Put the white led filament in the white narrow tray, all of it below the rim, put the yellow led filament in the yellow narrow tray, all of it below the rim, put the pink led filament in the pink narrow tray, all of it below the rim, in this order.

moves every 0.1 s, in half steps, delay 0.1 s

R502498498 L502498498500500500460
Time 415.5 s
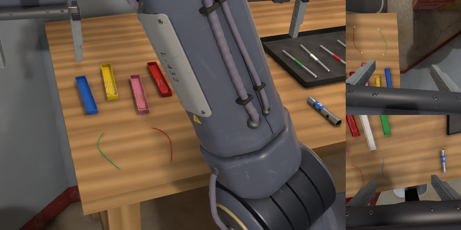C536 R548587430500600500598500522110e617515395 L450582394500600500402500478110e497509332

R518498497 L506500506498506502460
R544498496 L511504516494514506460
R572498495 L521510531488526510460
R588498493 L526514543482534511460
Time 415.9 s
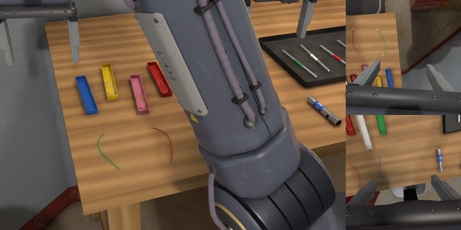C536 R555586429500600500598500522110e623513392 L451583397496600496401496488077e495509335

R596500493 L528522553478542513460
R596500493 L532526561477546515460
R590498493 L534532565475550515465
R580498493 L536538567473552517500
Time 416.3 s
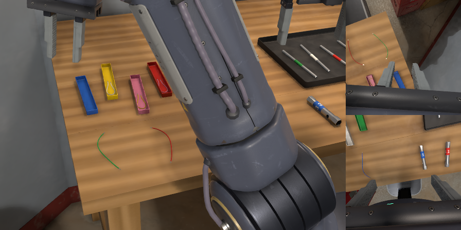C536 R574587428500600500598500522110e637509385 L457588409483597482403487522020e493513348

R562498494 L536544569473554517500
R544498496 L537550571473556517500
R524498497 L537554573473556517500
L537556571475554517500
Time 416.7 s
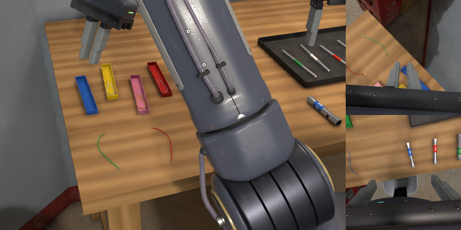C536 R584586428500600500598500522110e643507380 L465599425463589474421485560013e494520366

L536560569475552517500
L534562565475550517500
L532560561477546515500
L530556555480542513500
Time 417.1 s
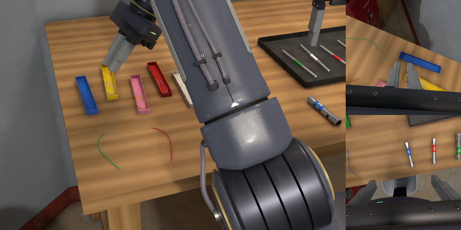C536 R584586428500600500598500522110e643507380 L472612439444579476450491586013e500530383

L526552549484538511500
L524550543486534509500
L519538533490524508500
L515528523492518506500
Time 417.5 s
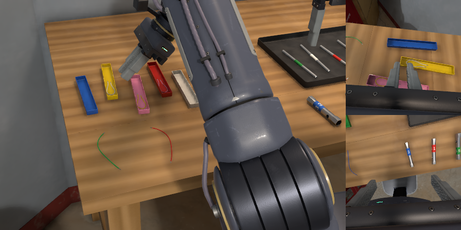C536 R584586428500600500598500522110e643507380 L477622448433572481471498596013e505538393

L508514512496512504500
hold
L502500500
R502500498
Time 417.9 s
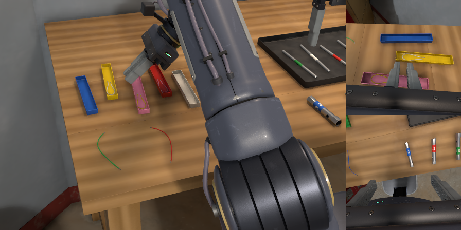C536 R584586428500600500598500522110e643507380 L478624450431571484477500597013e507540395

hold
L500498498
hold
R502496496 L498496496
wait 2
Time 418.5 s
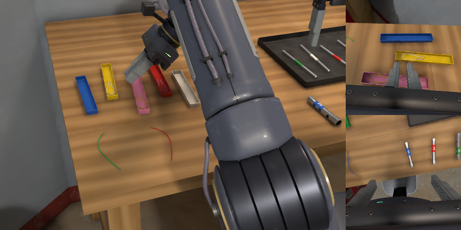C536 R584586427500600500598500522110e643507380 L477624450431571484477500597013e506539395

hold
L500500498500500500503
L490504496
L478510493
L468516491
